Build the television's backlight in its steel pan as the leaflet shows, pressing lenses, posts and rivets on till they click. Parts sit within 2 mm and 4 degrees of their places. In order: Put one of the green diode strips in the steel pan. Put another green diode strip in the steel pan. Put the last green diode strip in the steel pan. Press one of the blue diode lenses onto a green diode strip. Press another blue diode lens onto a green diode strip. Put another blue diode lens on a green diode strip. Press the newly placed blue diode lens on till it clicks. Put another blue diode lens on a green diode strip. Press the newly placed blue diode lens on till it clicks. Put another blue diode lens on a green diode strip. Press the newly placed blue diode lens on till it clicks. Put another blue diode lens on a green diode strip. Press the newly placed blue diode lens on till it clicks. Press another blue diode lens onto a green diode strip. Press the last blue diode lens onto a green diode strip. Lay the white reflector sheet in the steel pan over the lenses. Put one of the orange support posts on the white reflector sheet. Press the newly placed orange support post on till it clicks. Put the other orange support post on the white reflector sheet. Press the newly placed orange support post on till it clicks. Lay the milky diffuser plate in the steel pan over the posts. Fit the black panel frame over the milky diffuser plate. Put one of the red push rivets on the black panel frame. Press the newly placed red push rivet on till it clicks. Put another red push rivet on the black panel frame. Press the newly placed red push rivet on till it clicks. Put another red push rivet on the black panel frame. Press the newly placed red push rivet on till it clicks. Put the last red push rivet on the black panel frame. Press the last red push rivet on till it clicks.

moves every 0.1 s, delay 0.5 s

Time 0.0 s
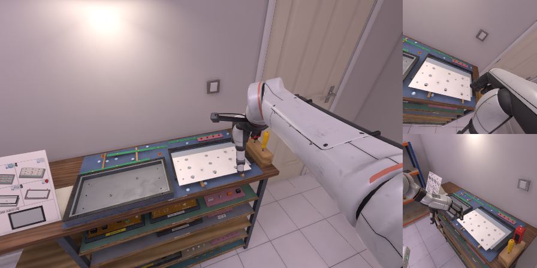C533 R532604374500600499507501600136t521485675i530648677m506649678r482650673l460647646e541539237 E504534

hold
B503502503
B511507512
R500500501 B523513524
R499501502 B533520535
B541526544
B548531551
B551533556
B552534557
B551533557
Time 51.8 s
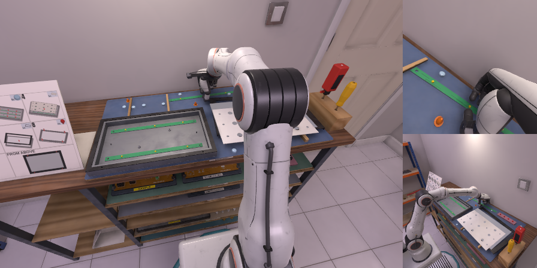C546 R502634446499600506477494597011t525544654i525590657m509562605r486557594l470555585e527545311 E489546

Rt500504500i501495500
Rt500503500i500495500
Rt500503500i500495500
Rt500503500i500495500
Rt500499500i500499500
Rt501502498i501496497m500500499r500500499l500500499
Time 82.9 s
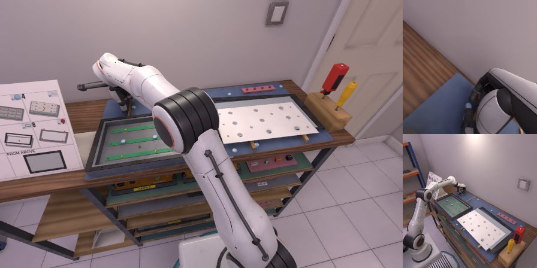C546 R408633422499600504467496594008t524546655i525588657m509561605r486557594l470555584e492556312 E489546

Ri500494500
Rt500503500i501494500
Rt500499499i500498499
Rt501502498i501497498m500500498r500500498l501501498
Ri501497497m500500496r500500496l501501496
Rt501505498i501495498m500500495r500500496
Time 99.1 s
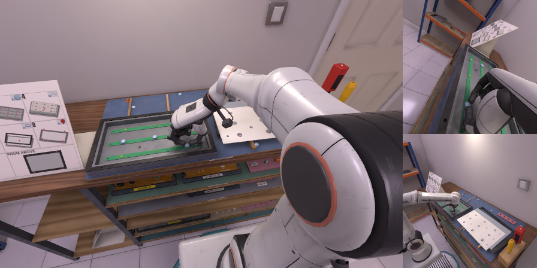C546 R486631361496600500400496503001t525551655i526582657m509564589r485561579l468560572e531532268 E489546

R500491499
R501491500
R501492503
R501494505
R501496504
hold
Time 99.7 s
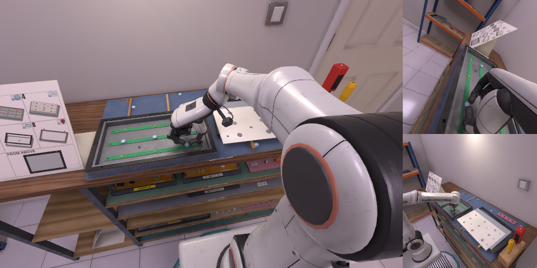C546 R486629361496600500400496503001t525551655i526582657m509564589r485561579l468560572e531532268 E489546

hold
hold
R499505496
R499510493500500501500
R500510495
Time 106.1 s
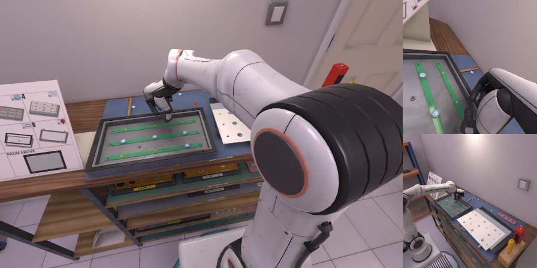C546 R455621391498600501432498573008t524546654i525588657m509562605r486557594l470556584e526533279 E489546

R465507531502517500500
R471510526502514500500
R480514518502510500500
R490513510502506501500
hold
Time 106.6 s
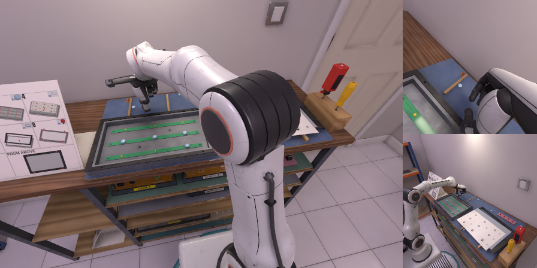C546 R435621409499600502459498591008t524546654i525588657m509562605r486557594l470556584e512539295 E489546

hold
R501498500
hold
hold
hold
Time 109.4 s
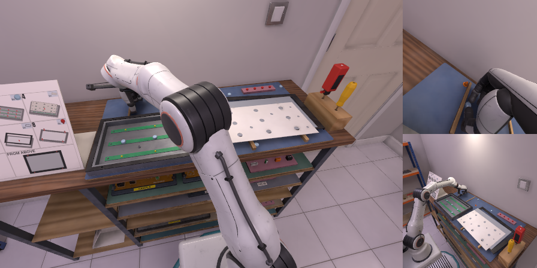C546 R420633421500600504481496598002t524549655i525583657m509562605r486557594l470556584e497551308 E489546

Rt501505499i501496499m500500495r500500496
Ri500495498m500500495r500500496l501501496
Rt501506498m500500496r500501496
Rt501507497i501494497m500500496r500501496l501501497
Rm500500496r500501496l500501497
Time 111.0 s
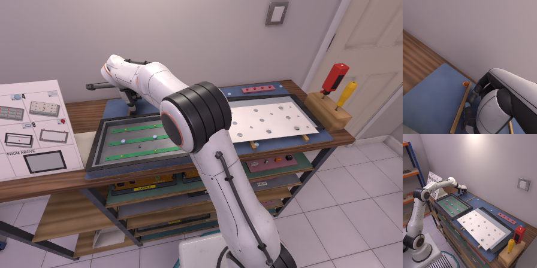C546 R420633421500600504481496598001t524549655i526581657m509563589r486560580l469559573e497551308 E489546

R531476487500485500500
R537484485500483501500
R538490485500482501500
R538494484499482500500
R538496484499482500500
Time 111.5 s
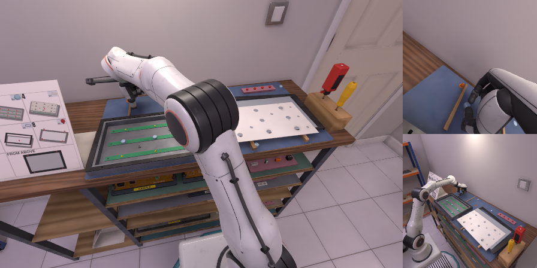C546 R423626420500600504476496597001t524549655i526581657m509564589r486561580l469559572e500549306 E489546

R538499484499482500500
R539500484499482500500
R538499484499482500500
R538500485499482500500
R538501484498482500500
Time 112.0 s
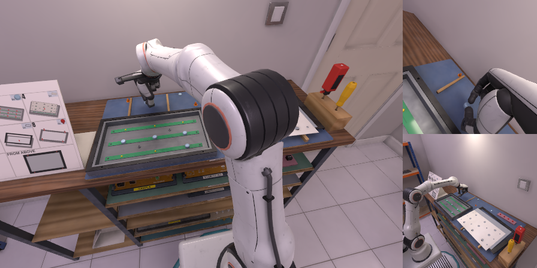C546 R442620412498600504446496584001t524549655i526581657m509564589r486561580l469559572e514539296 E489546

R538503484498482499500
R537504485499482499500
R534508485499483500500
R528512488498486500500
R519515492498490499500
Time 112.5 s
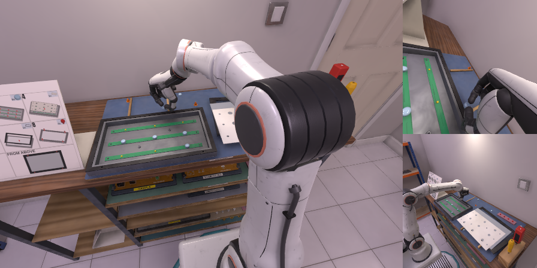C546 R462620403497600504421495561001t524549655i526581657m509564589r486561580l469559572e524535289 E489546

R510511496
hold
hold
hold
R499504498
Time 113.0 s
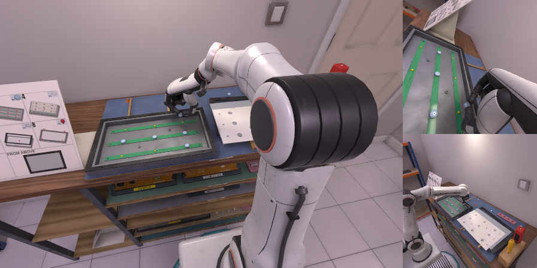C546 R479624396496600503406495535001t524549655i526581657m509564589r486561580l469559572e528535288 E489546

R498509497
R498510498
R499506499
R500504499
R501502499
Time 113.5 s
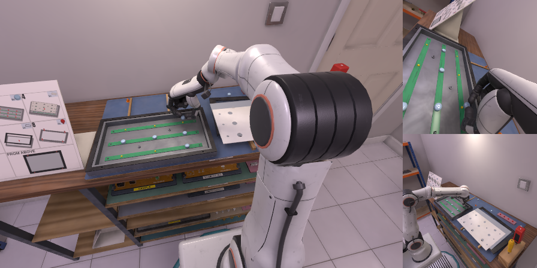C546 R480626396496600501406496533001t524549655i526581657m509564589r486561580l469559572e529535290 E489546

R501501499
hold
hold
hold
Rt500503499i500497499
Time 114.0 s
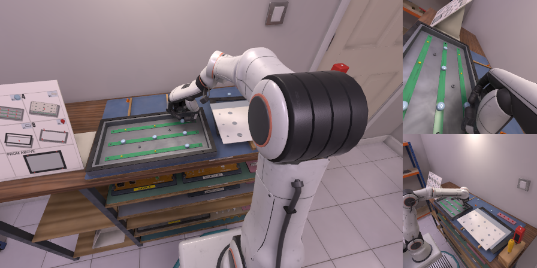C546 R479630395497600501406496533001t524549655i526581657m509564589r486561580l469559572e528536290 E489546

Rt500501500i500499500
Rt500499500i500501500
Rt500498500i500502500
Rt500497500i500503500
Rt500496500i499506500m500498507r500500504l500499502
Rt500498500m500497510r500497508l501497508
Rm500497511r500498505l501498505
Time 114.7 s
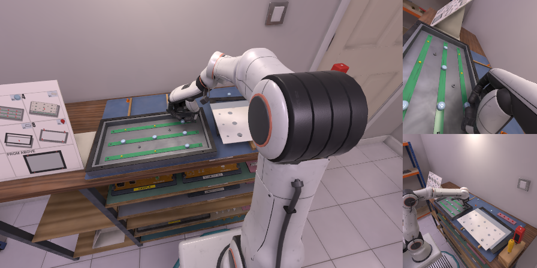C546 R479631395497600501406496533001t524549655i526581657m509564589r486561580l469559572e528536290 E489546

Rm499500509r500497507
Rm500500503r500498506l501498504
R501499499500502500500m500501503r500498506
R501497499500505500500m500501503r500500503
R502495498500507500500r500500502l501500502
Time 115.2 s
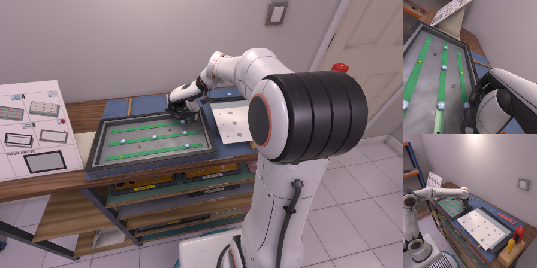C546 R479630395497600501406496533007t524546655i525587657m509562595r486560584l469557575e528536290 E489546

R504495496500508500500
R508497494500509500500l500501502
R513498491500509500500
R512501491500507500500
R506504495
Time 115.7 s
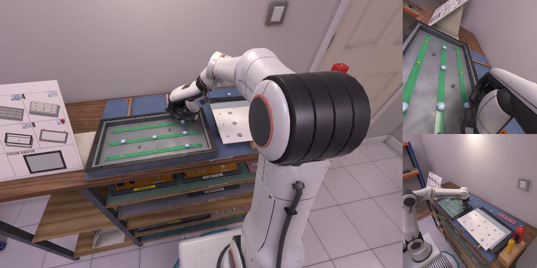C546 R480630395497600501407496536008t524546655i525588657m509561604r486557593l470554582e528535289 E489546

R502506499
R501507500
R501509500
R501511499
R501511499i499503503
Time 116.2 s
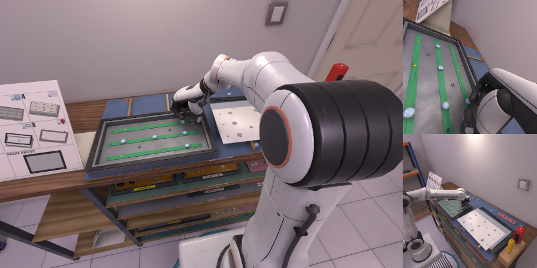C546 R484629392496600501414496550008t524546655i525588657m509562605r486557594l470555584e530534281 E489546

hold
R502509498i499504505
R502505498i498505506
R501501498
R501497499i498505506
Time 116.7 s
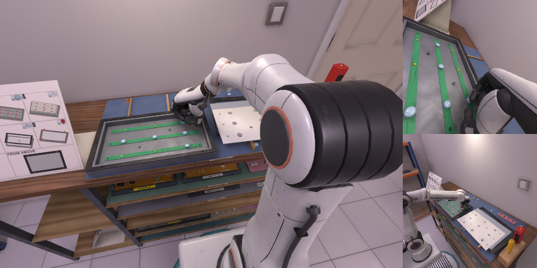C546 R484631392496600502414495551007t524546655i526585654m509562605r486557594l470555584e530534282 E489546

R501496499500500499500
R500498500i499504503
Ri499503501
Ri499502500
Ri500502500
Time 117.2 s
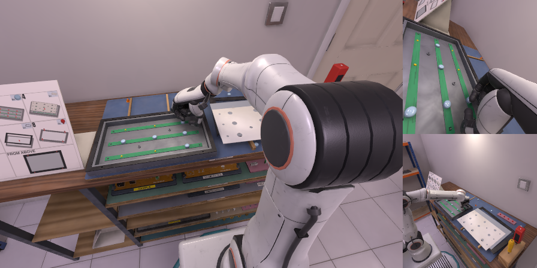C546 R484630392496600502414495551007t524546655i525586656m509562605r486557594l470555584e530534281 E489546

R500495502500502500500i500502499
R499486507500507500500i500501499
R498482511500512500500i500499499
R497486514499515501500i500498499
R497491516499517501500i500498499
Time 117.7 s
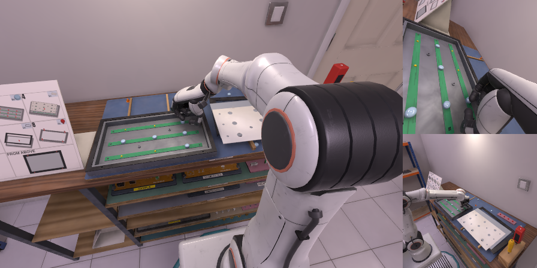C546 R484629392496600502414496551008t524546655i524589659m509562605r486557594l470555584e530533281 E489546

R498493517500517500500
R497494517500517500500
R497495517500518501500
R497497516501518501500
R497497517501518501500
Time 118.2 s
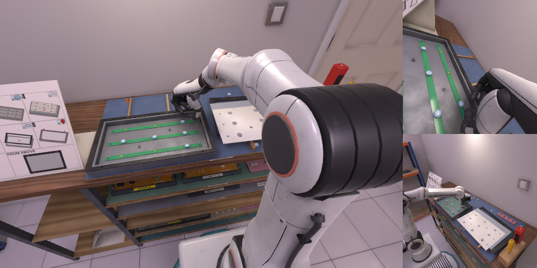C546 R483624396496600501423496564009t524546655i525589658m509562605r486557594l470555584e529533280 E489546

R497497517501517500500
R497498517501517500500
R497499516500518501500
R497499516500518501500
R497500517501517500500
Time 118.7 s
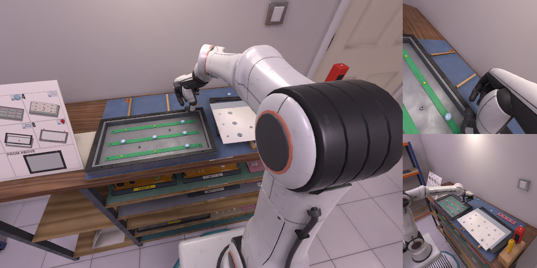C546 R482621406496600501449497586008t524546655i525589657m509562605r486557594l470555584e528534281 E489546

R497500517501517500500
R497500517501518500500
R497500516500518500500
R498500516500518500500
R498500517501517500500
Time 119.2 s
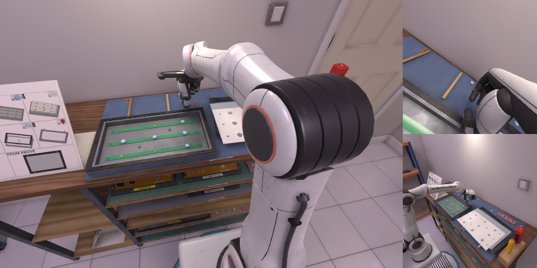C546 R480621416494600502480497598008t524546655i525589657m509562605r486557594l470555584e525535286 E489546

R497500517501517500500
R497501516501518500500
R498502516501518501500
R497502516501517501500
R497502516500517500500
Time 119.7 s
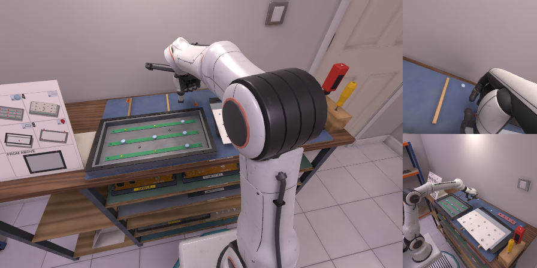C546 R478621425494600504514497599008t524546655i525589657m509562605r486557594l470555584e520538295 E489546

R497503516500517500500
R497505516501517500500
R498506516501517500500
R498508514500515500500
R498511511500511500500
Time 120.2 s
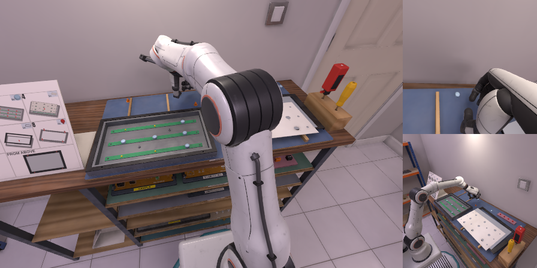C546 R476622435494600507546496589008t524546655i525589657m509562605r486557594l470555584e513544306 E489546

R499509506501507500500
R500504502
hold
hold
hold
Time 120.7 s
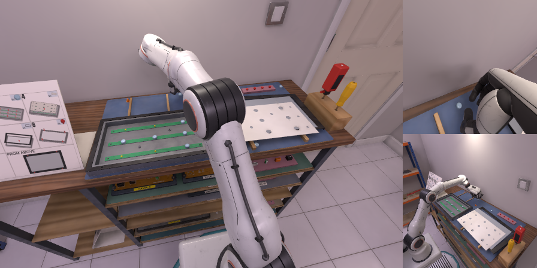C546 R475625444496600509572496570008t524546655i525589657m509562605r486557594l470555584e504555319 E489546

R499506502
R497511504
R497513503
R498508501
R500506500
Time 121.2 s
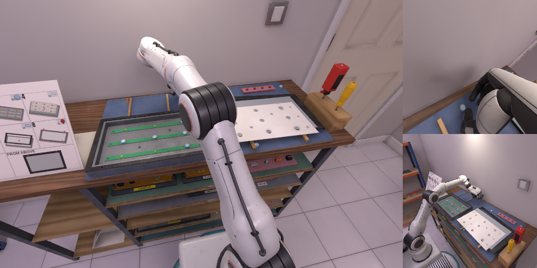C546 R474628446497599510576496565008t524546655i525589657m509562605r486557594l470555584e502558322 E489546

R501503500
hold
R501499499
Rt500502500i500496500
Rt500504500i501494500
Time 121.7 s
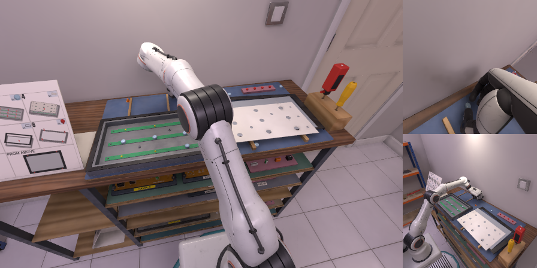C546 R472633447497599510576496565008t524546655i525589657m509562605r486557594l470555584e501561324 E489546

Rt500504500
Rt500504500i501494500
Ri500494500
Rt500499499i500498499
Rt501501498i501497497m500500498r500500498l501501499
Rt501502498m500500496r500500496l501501496
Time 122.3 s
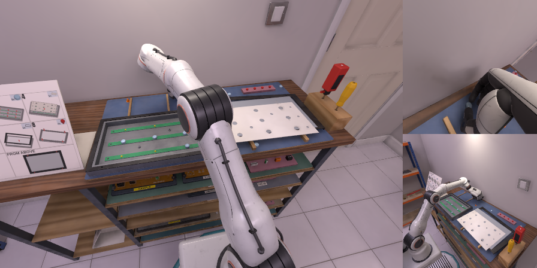C546 R472634447497599510576496565004t524548655i525585657m509562605r486557594l470555584e501561324 E489546

Rt500505498i500496498m500500495r500500496
Ri500496499m500500495r500500496l500500496
Rm500500495r500500496l500501497
Rt500503499i500498499m500500496r500500496l500501497
Rm500501496r500501497l500501497
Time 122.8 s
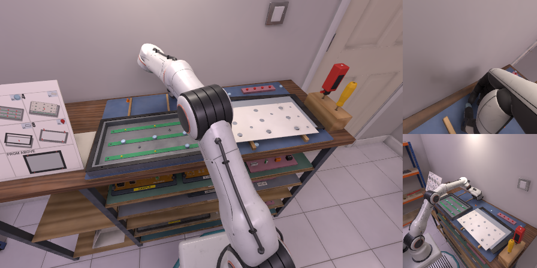C546 R472634447497599510576496565001t525549654i526581656m509562604r486557593l470556584e501561324 E489546

R501499499m500501498
R501496499r499502498
R501492498
R499484492500501500500
R496479483
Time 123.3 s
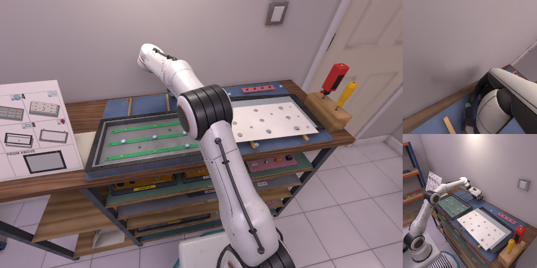C546 R472633448497599510576496565001t524549654i526581657m509562596r486557586l470557578e501561324 E489546

R491479469500502500500
R487483458500503500500
R484488451499503500500
R484492448499504500500t501504499i501497499m500500499r500501499
R484495448499504500500t501505498i501496499m500500498r500501498l501501499
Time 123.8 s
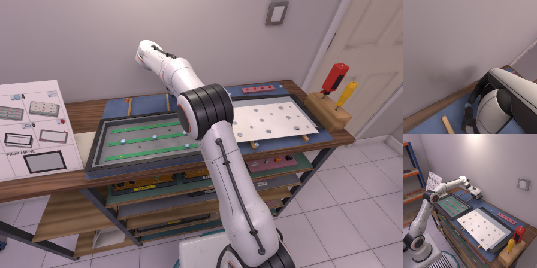C546 R472629445497599510576496564002t524549654i526581656m509563595r486559584l469558576e501560323 E489546

R484496447499504500500m500501497r500501497l500501497
R485497448498503500500t501506498i501495498m500501497r500501497
R484498448498503500500t501506497i501494497m500501497r500501497l500501498
R484501449498504500500
R485504451498504500500r499501498
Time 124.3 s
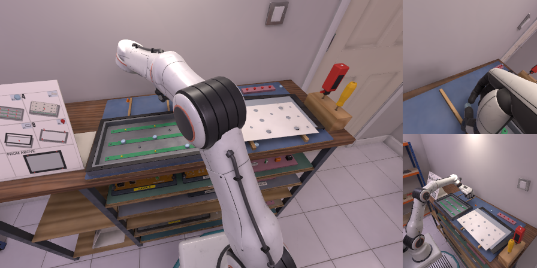C546 R464622421497599511580495560001t524549655i526581657m509563594r486559584l469558576e503548308 E489546

R489510462m500500499
R493514475499501500500
R497510488499501500500
R500503496
Rt500505498l501500499
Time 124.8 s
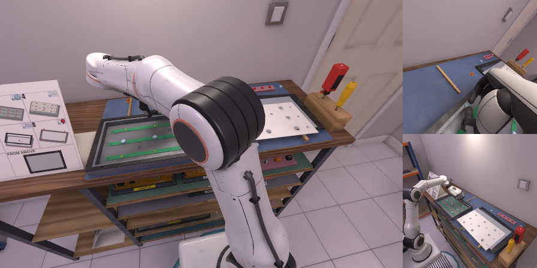C546 R455622394498599511584496555002t525549655i526581657m509564590r486560580l469559573e505541294 E489546

R501499500499500500500t500503499i500496498l501500500
Ri500497499m500499502r500500502l501499501
R501500500m500499504r500499503l501499503
R499504503m500499504r500499503l501499503
R498508506m500500503r500499502
